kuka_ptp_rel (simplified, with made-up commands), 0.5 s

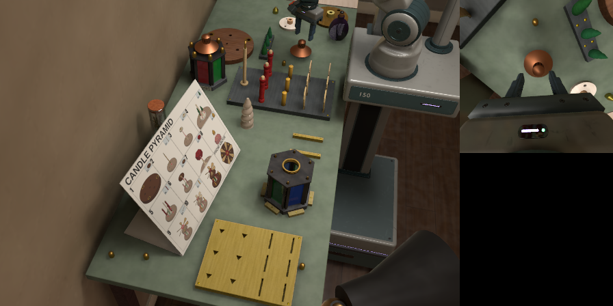R joints 108 40 -26 126 46 23 -142, -196 -301 93, 0 0 -100, -50 -87 0, 52. Torso joints 610. Base. Camera 1329 -210 1145, -63 -16 -76, -24 97 0

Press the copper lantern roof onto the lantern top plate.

PTP_REL {A1 1.92, A2 2.55, A3 2.37, A4 -1.53, A5 1.47, A6 -1.47, A7 -1.08}
